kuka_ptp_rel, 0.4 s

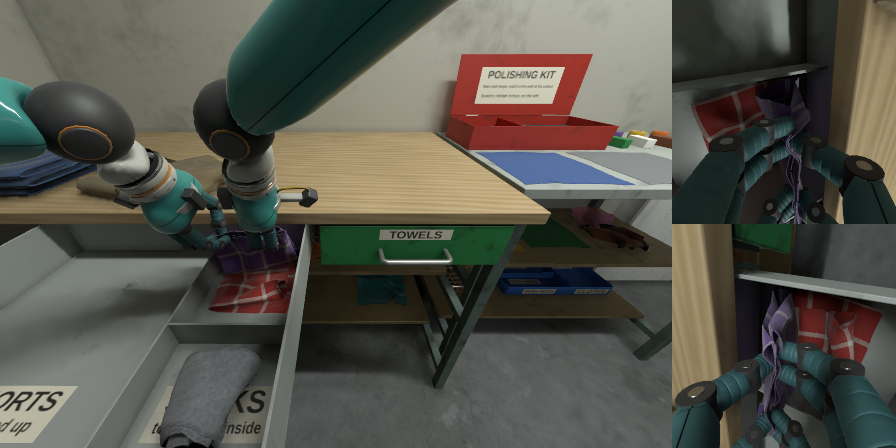R joints 102 6 -112 63 77 -44 -98, 543 123 803, 43 12 -90, -88 -15 -44, 0, tips 0 -17 144, 12 1 145, -12 0 146. L joints 55 55 -60 99 49 -61 -130, 543 210 803, 45 -11 -89, 88 -13 46, 0, tips 0 12 145, 12 1 146, -12 0 146. Torso joints 481. Base. Head 0 33. Camera 197 0 1056, 84 0 -54, 0 -100 0

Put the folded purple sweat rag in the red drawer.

R: PTP_REL {A1 -1.05, A2 -0.03, A3 0.42, A4 0.98, A5 0.22, A6 -0.46, A7 0.42}
L: PTP_REL {A1 -0.87, A2 0.05, A3 -0.53, A4 0.87, A5 0.48, A6 -0.81, A7 0.85}
